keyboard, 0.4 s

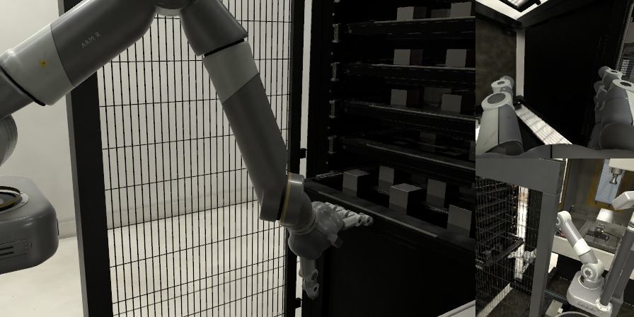R 203 430 951, 46 64 61, 53 -75 39, 152, tips 0 -93 176, 30 90 178, 0 90 178, -30 97 175. Camera 1131, 0 23 97, 100 0 0

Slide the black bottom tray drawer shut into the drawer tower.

> d69 f4 w47 k2 e7 l3 ring 0 -5 3
